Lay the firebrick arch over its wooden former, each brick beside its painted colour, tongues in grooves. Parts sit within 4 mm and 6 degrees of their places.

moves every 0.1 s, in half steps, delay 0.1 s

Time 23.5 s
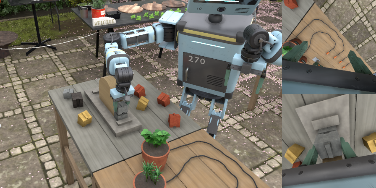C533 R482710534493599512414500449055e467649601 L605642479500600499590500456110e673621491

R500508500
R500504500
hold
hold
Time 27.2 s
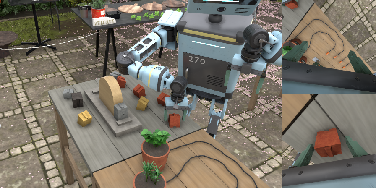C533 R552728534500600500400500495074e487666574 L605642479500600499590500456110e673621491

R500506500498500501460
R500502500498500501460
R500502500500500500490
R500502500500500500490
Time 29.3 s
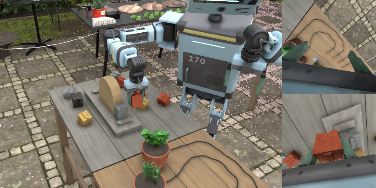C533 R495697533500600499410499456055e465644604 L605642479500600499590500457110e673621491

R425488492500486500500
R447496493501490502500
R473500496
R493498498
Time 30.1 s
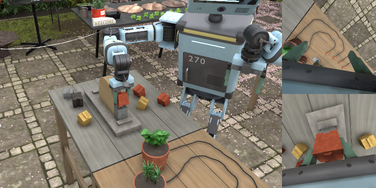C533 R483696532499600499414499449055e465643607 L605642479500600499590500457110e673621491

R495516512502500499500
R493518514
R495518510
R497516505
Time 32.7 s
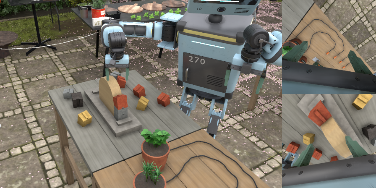C533 R476675555499600505400499499086e462636627 L605642479500600499590500456110e673621491

R495500562504538499500
R496506561504538499500
R499510558504536499500
R498514557506536498500
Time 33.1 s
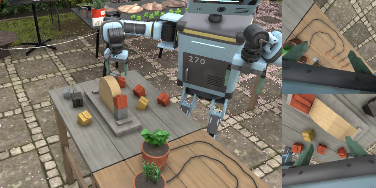C533 R475676569502600508404500528086e463636640 L605642479500600499590500457110e673621491

R500516555506536498500
R498518554504536499500
R498520554503536497500
R500520552503536497500
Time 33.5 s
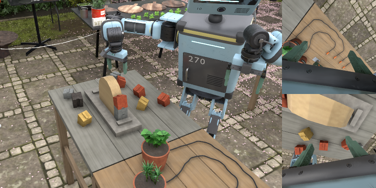C533 R475679581506599510416500554086e466637652 L605642479500600499590500456110e673621491

R499520551503536497500
R499522551505536496500
R499524551505536496500
R497524549503536497500
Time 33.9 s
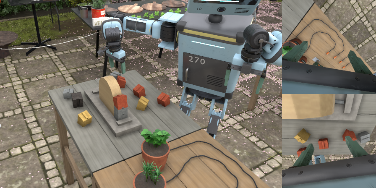C533 R475684592512599510434500575086e471638665 L605642479500600499590500457110e673621491

R497524549503536497500e528504552
R497522549502536496500e531504549
R495524549502536496500e534502552
R495524549502536496500e536500548
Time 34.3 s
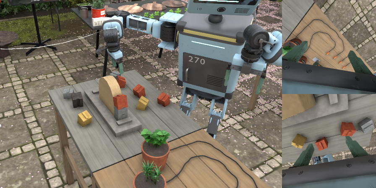C533 R474690603517598508458500591086e478638676 L605642479500600499590500457110e673621491

R493524551502538496500e539500549
R493524551502536496500
R490522550500536497500
R490524553502536496500
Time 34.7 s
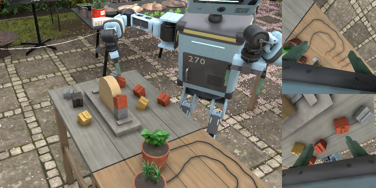C533 R472695614522598503485500599086e487638686 L605642479500600499590500457110e673621491

R490522553502536496500
R489522552499536496500e543502535
R486524554499536496500e543504535
R484524555500536497500e541502530
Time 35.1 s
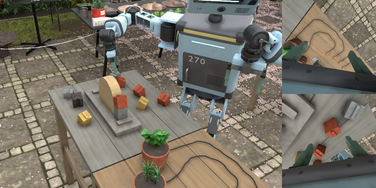C533 R470700626526597496513500599086e496637694 L605642479500600499590500456110e673621491

R485526557500538497500e542500528
R487528558499536496500e539502525
R484526558497534497500e538504523
R485530557500534497500e535506520
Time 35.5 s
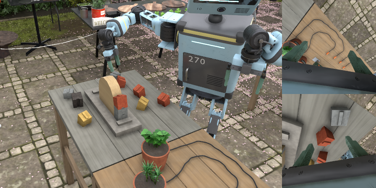C533 R466706639526596488540500592086e505638700 L605642479500600499590500456110e673620491

R489530552500528497500
R491524542499520498500
R495518528
R499508511500504500500
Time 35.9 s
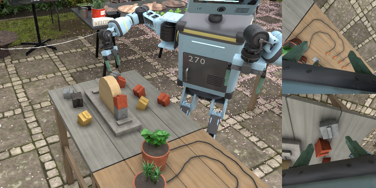C533 R464712649525595482557500582086e510639703 L605642479500600499590500457110e673621491

hold
hold
R502526496
R505556493500498500500e486518493
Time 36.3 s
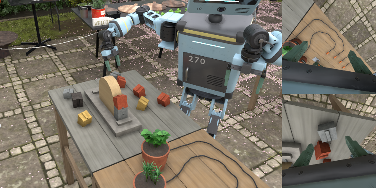C533 R464713650525595482558500582086e509639702 L605642479500600499590500456110e673621491

R508570494e486524493
R506566495501500502460e489522493
R505546496501500502460e489512493
R503522497500500500460
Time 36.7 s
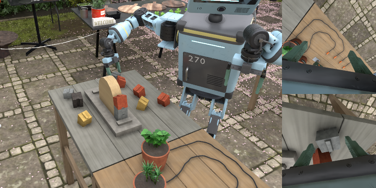C533 R465728648525595483557500582069e506644701 L605642479500600499590500456110e673621491

R501506502498500501460
R500502500500500500490
R500502500500500500490
R500502500500500500490
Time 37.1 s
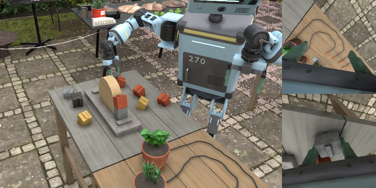C533 R465729648525595483557500582055e506643701 L605642479500600499590500457110e673621491

hold
hold
R496494495
R490484485
R478468458
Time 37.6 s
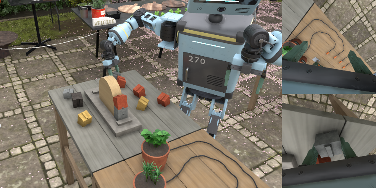C533 R465728648525595483557500582055e505643700 L605642479500600499590500457110e673621491

R464456433e457504474
R456456417500502500500
R453464411500506500500
R460468406500518500500e444502456
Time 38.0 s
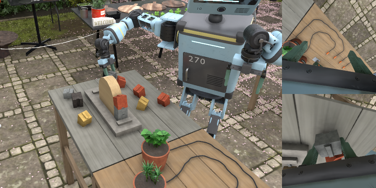C533 R457720633525595482558500582055e493643692 L605642479500600499590499457110e673621491

R468470401498528501500
R479474397498532501500
R486482397498534501500
R486490399498534501500
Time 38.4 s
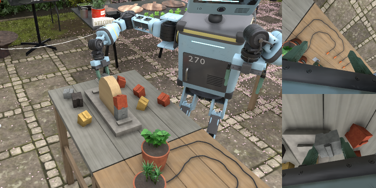C533 R451714610521595477574500568055e482642682 L605642479500600499590499456110e673621491

R485496408500530500500e458502447
R490500427500520500500
R497502447498512501500
R501502473
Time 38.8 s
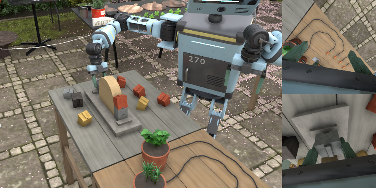C533 R448713592516595473585501553055e475642671 L605642479500600499590499456110e673621491

hold
hold
hold
hold
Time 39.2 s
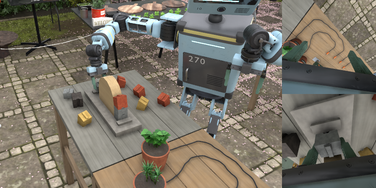C533 R448713590515595473586501551055e474642671 L605642479500600499590500456110e673621491

R506504492
R511510482499502498500
R511514485
R506516492500500500500
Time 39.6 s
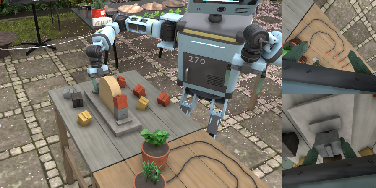C533 R450715588516595472586501551055e473642669 L605642479500600499590500457110e673621491

R502518496
R502518499
R501516502
R500512500
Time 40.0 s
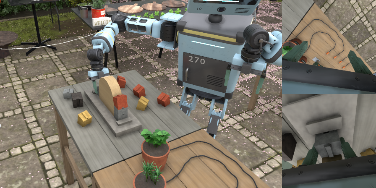C533 R451719587516595472586501551055e473642668 L605642479500600499590500457110e673621491

R499508498
R500504500
hold
hold
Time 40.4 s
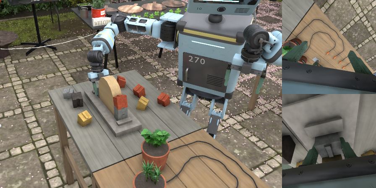C533 R450721587515595472586501551055e472642667 L605642479500600499590500457110e673621491

R500502500500500500513
hold
hold
hold
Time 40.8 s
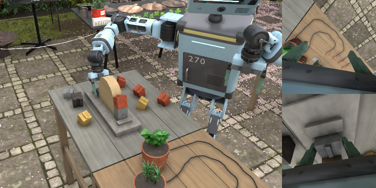C533 R450721587515595473586501551068e472642667 L605642479500600499590500457110e673621491

R498490504500500500518
R494470508
R485450516
R469442526
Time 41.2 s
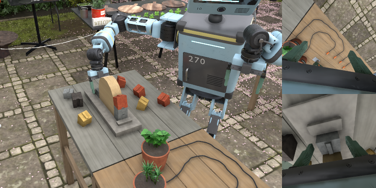C533 R449715589515595472586501551086e474641670 L605642479500600499590500457110e673621491

R449446530500504500500
R428458527500512500500
R415476517502520499500
R409494507502526499500
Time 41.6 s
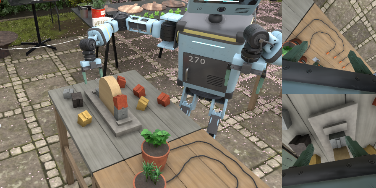C533 R434706594513595471590500543086e474641669 L605642479500600499590500456110e673621491

R405510502500530500500
R403520501501530502500
R408522497501530502500
R412524496501528502500
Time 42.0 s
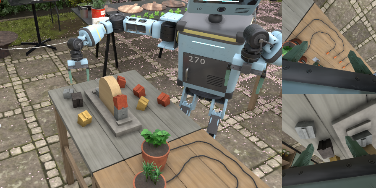C533 R413709594507595469598499522086e468640658 L605642479500600499590500456110e673621491

R422522495501522502500
R442516494501514502500e484500440
R465510496e491496458
hold
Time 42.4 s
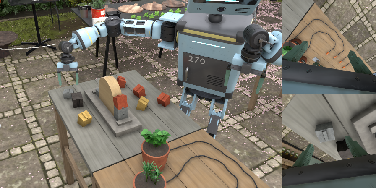C533 R400712593504595469599500511086e464641645 L605642479500600499590500456110e673620491

hold
R500500500
hold
hold
R500528497
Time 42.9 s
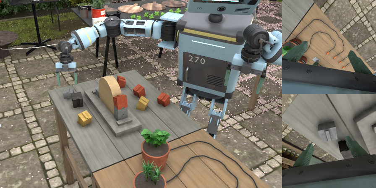C533 R400712593503595469599500511086e464641645 L605642479500600499590500457110e673620491

R500556494
R499572493498502501500
R499568490498502501460
R500546494500500500460
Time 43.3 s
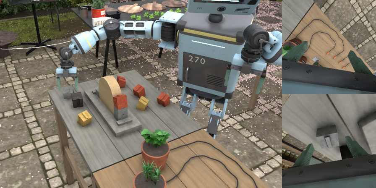C533 R400725592503595469600500510086e463646639 L605642479500600499590500457110e673620491

R500520497500500500460
R500506500500500500460
R500502500500500500460
R500502500500500500490
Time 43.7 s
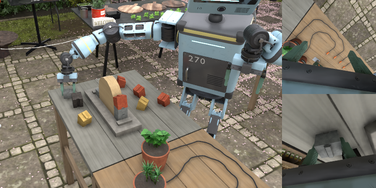C533 R400729591503595469600500510055e463647637 L605642479500600499590500457110e673620491

R500502500500500500490
R500502500500500500490
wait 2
R506486500
R517470501500498500500
R541448502500494500500
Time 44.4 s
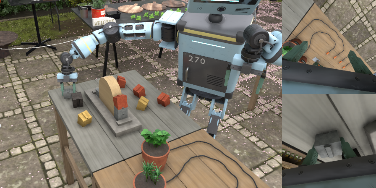C533 R401727591503595469599500510055e463645641 L605642479500600499590499457110e673620491

R565434503500486500500
R582432501497478500500
R591438499499472498500
R598446501499468498500
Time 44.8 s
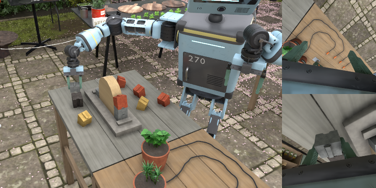C533 R416714592506595469597501523055e468640659 L605642479500600499590500456110e673620491

R603456504499466498500
R603468501500468500500e527508553
R598478495500472500500e521512540
R582488491500480497500
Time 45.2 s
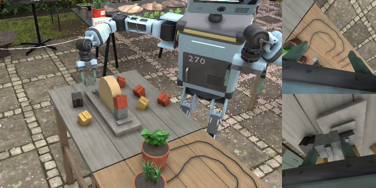C533 R438706592513595472589502545055e474642671 L605642479500600499590500457110e673621491

R559494489500490497500
R532502494500496497500
hold
hold
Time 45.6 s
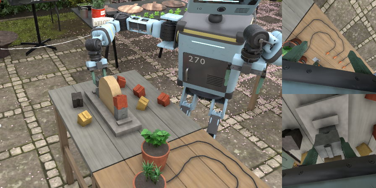C533 R449705590516595472586501551055e476642673 L605642479500600499590500456110e673621491

hold
R504508492
R509518482
R509522482
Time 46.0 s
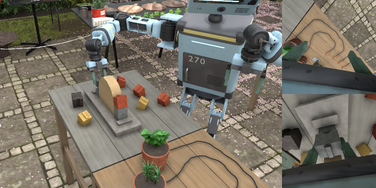C533 R449706589516595472586500551055e475642671 L605642479500600499590500456110e673621491

R507520489
R503516495500500503500
R502512499
R502508499500500500500
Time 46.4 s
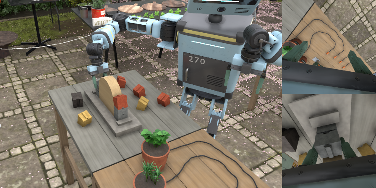C533 R450711587515595472586501551055e474641670 L605642479500600499590500456110e673621491

R502504499
R500502500
hold
hold
R500502500500500500513
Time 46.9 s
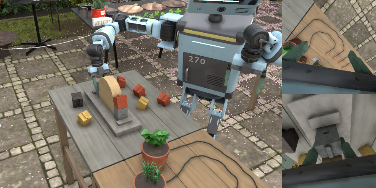C533 R450711587515595473586501551055e474641669 L605642479500600499590500457110e673621491

hold
hold
hold
R498488501500500500518
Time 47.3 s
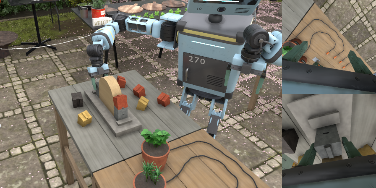C533 R450712587515595473586501551068e473641669 L605642479500600499590500457110e673621491

R497466503
R491444502
R482432500
R468440490499496498500
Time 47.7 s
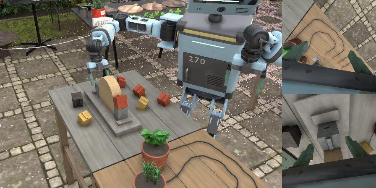C533 R448701587515595473586501551086e474641670 L605642479500600499590500457110e673621491

R455460475496494498500
R447480456496492498500
R443496436497488497500
R447510422496486495500
